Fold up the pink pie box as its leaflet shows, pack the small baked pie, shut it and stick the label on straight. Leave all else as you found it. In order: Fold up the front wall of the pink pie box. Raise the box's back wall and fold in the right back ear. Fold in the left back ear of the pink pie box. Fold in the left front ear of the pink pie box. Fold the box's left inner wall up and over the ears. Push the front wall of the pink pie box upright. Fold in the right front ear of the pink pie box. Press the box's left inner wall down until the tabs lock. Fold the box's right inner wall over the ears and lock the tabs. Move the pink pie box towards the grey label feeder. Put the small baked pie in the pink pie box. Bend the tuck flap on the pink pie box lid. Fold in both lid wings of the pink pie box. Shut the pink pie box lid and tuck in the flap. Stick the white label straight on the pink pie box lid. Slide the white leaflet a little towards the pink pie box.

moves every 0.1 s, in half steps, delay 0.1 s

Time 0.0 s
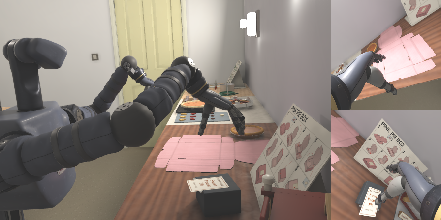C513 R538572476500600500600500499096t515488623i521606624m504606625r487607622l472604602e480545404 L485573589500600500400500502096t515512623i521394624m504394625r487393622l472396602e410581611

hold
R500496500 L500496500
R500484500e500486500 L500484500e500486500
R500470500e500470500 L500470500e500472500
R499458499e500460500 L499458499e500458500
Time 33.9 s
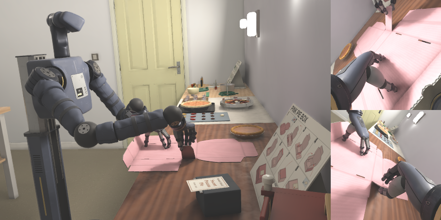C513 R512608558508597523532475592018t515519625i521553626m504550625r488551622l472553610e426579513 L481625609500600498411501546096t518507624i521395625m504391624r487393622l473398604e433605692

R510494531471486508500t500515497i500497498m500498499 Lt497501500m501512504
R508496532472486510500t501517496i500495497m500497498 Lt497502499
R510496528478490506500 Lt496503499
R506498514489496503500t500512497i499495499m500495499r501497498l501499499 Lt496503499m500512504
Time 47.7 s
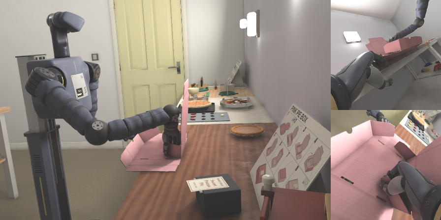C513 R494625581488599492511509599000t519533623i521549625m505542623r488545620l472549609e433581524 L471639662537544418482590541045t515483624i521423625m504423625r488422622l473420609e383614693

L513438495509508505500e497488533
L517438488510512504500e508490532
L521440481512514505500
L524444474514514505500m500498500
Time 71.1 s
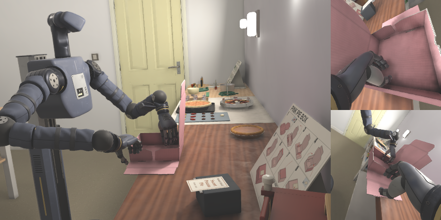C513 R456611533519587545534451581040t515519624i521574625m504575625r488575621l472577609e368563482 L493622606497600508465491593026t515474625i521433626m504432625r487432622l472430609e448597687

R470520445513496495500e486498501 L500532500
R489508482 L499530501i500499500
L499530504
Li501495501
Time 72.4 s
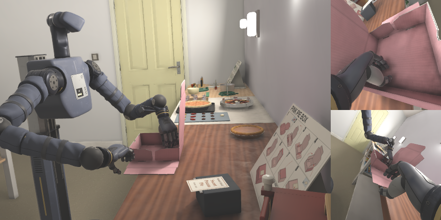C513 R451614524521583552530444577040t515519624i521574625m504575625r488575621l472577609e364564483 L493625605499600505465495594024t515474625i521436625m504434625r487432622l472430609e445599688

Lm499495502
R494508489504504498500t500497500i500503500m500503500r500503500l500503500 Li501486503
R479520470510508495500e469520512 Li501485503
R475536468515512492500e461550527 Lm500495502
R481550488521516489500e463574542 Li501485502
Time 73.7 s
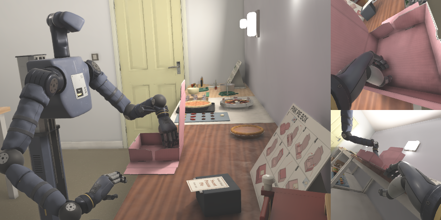C513 R445639525557548567530412537046t515516624i521577625m504577625r488578621l472580609e354600512 L493625605499600505465495594025t515474625i521435625m504432625r487432622l472430609e445599688

R532510557 Li501482502m500497502
R521470528499498501500
R511444502496494504500
R511436497495492506500 Li500490502m500498501
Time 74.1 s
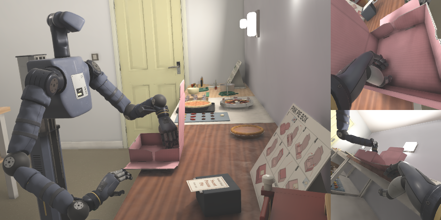C513 R450637535559545568529411534046t515516624i521577625m504577625r488578621l472580609e354606521 L493624605499600505465495594030t515474625i521426626m504431626r487432622l472430609e445599688

R516438504493490507500e489472462 Li500493502m500499501
R522438509490488507500 Li500495502
R526442513489486509500 Li501497501m500501500
R532444519486486509500m500502500 Li501499501
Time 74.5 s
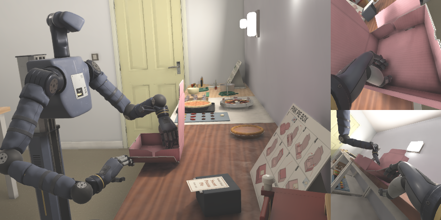C513 R452624536550552569531415542045t515516624i521577625m504576625r488578621l472580609e352600513 L493624605499600504465496594031t515474625i521425627m504430627r487432622l472430609e445599688

R536448523486486509500 Li501500501
R542454525486484509500 Li501501500m500501499
R546460529488480508500m500502500e559478460 Li501502500m500501499
R549464529489478506500 Li500503500m500501499
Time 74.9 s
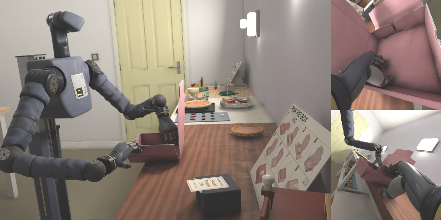C513 R460613541538562568530422554045t515516624i521577625m504576625r488578621l472580609e359595505 L493624604499600504465496594030t515474625i521426627m504432626r487432622l472430609e445599688

R552470532490478505500m500503500 Li500504500
R552474535493476505500 Li500505500
R552480538494474503500 Li500505499
R552486541496474502500m500502501 Li501503500
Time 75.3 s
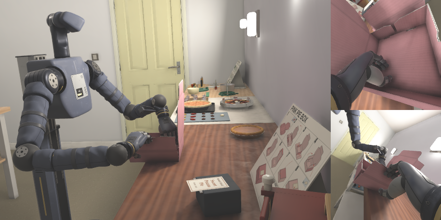C513 R469607548523568570522426564046t515516624i521577625m504578625r488578621l472580609e376592500 L493625604499600504465496594026t515474625i521432626m504433625r487432622l472430609e445599688

R547494546496476502500 Li501500500
R537506551494482500500
R528516556494488500500 Li500497501
R519522559496492502500 Li500496502
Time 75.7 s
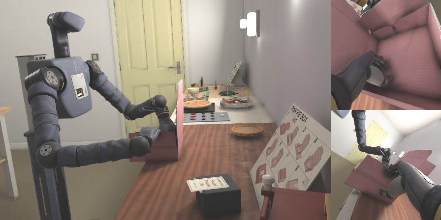C513 R478606558512570570511429569047t515516624i521577625m504579626r488578621l472580609e394593504 L493625604498600505465495594023t515474625i521436624m504435624r487432622l472430609e445599688

R513520548489496503500m499500500 Li500495503m500496502
R508516529476500502500e511486491 Li501493503
R506512517468502503500i500502500 Li501491503m500495502
R505510513465502506500 Li501489503
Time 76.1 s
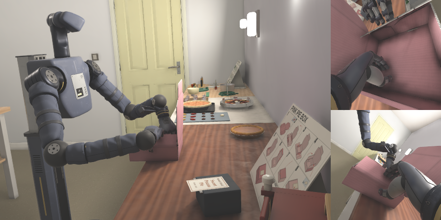C513 R479609566509578561510438578046t515516624i521576625m504577625r488578621l472580609e400593507 L493625605498600506465494593022t515474625i521439624m504435624r487432622l472430609e445599688

R505510510465502506500 Li501488503m499494503
R505512510465500506500 Li501487503
R505512510466500507500 Li501486503m499494503
R505512513466500507500i500499500 Li501485503m500493503
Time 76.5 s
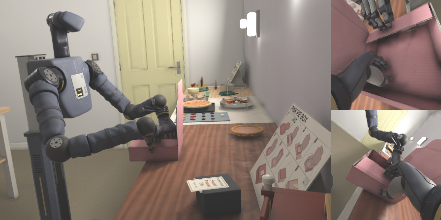C513 R479611568505592539512461591046t515516624i521578625m503577625r488578621l472580609e403588503 L493625605499600506465494593022t515474625i521438624m504434625r487432622l472430609e445599688

R505514510465500506500 Li501484503
R505514510466500504500m501502501 Li501483503
R505516507466500504500m501502502 Li501482503m499493503
R504518504465500506500 Li501482503
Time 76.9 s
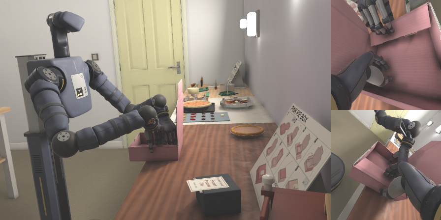C513 R480613569502599515513485598046t515516624i521577625m504578625r488578621l472580609e410584503 L493625605499600506465494594023t515474625i521437624m504433625r487432622l472430609e445599688

R504520504466500507500 Li501481503
R504524504468500505500 Li502480503
R506522503475500504500
R506514500486500503500m500499500 Li502480503
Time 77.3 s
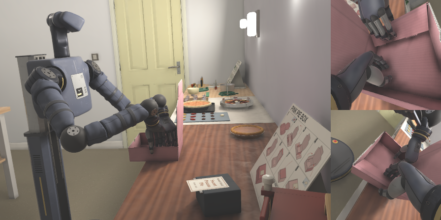C513 R480617570499600490513510599047t515516624i521577625m504579626r488578621l472580609e417581505 L493625605499600505465495594025t515474625i521435625m504431625r487432622l472430609e445599688

Li502480502
hold
Rm500498499 Lm500499502
Li501486501
